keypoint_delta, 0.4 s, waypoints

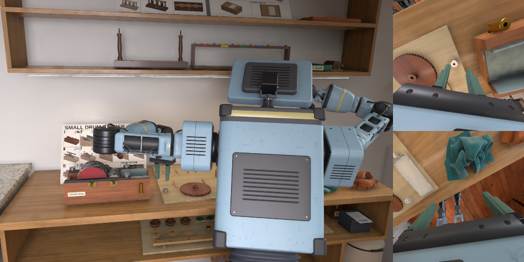R 495 375 1455, 0 100 0, 100 0 -10, 110. L -142 570 1423, -1 100 -1, -94 0 35, 37. Base. Camera 654, 1 24 97, 100 -2 0

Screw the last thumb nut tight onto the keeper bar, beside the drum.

R500500500 L511538505498500483505500519 B500500500
